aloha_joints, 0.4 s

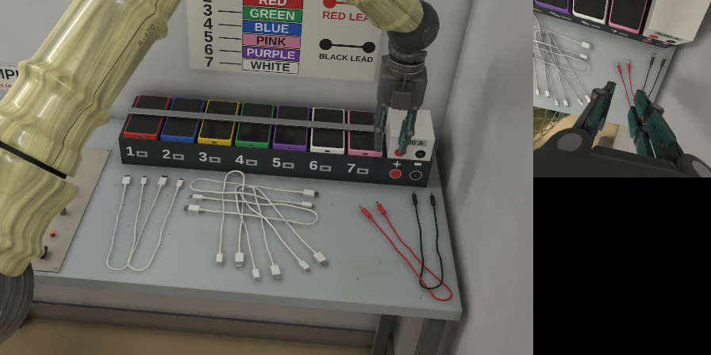R joints 128 9 -24 81 17 -50 -48, 815 -524 220, -2 0 -100, 24 -97 -1, 32. Torso joints 724. Base. Camera -232 -666 974, 72 27 -64, 37 -93 3
[2.235, 0.156, -0.421, 1.417, 0.303, -0.870, -0.833, 0.29, 0.724, 0.000, 0.000, 0.000]

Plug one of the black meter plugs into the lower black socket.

[2.109, 0.191, -0.402, 1.192, 0.301, -0.947, -0.869, 0.29, 0.725, 0.000, 0.000, 0.000]
